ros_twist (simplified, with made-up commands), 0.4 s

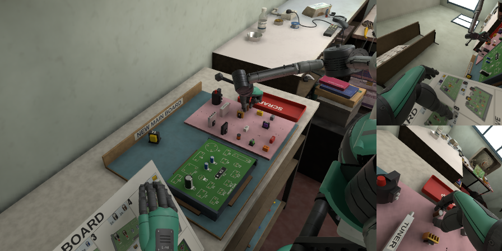R 524 -335 42, 0 -6 -100, 0 -100 6, 17, tips 15 31 125, 24 63 126, 6 64 125, -10 40 66, -21 39 59. L 396 362 220, 74 -33 -59, -27 65 -71, 96, tips 15 12 123, 21 -106 124, 4 -106 125, -13 -107 122, -28 -104 102. Base. Camera 106 604 765, 48 -61 -63, -80 -60 -3

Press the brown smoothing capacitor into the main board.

right_twist: {linear: {x: 0.000, y: 0.000, z: 0.000}, angular: {x: 0.00, y: 0.00, z: 0.00}}
right_gripper: {position: 0.000}
right_thumb: {thumb_x: 0.003, thumb_y: 0.032, thumb_z: -0.010}
right_index: {index_x: -0.002, index_y: -0.017, index_z: -0.005}
right_middle: {middle_x: 0.000, middle_y: -0.018, middle_z: -0.005}
right_ring: {ring_x: 0.000, ring_y: 0.000, ring_z: -0.008}
right_little: {little_x: 0.002, little_y: 0.000, little_z: -0.008}
left_twist: {linear: {x: 0.000, y: 0.000, z: 0.000}, angular: {x: 0.00, y: 0.00, z: 0.00}}
left_gripper: {position: 0.096}
left_thumb: {thumb_x: 0.000, thumb_y: 0.000, thumb_z: 0.000}
left_index: {index_x: 0.000, index_y: 0.000, index_z: 0.000}
left_middle: {middle_x: 0.000, middle_y: 0.000, middle_z: 0.000}
left_ring: {ring_x: 0.000, ring_y: 0.000, ring_z: 0.000}
left_little: {little_x: 0.000, little_y: 0.000, little_z: 0.000}
cmd_vel: {linear: {x: 0.000, y: 0.000}, angular: {z: 0.000}}
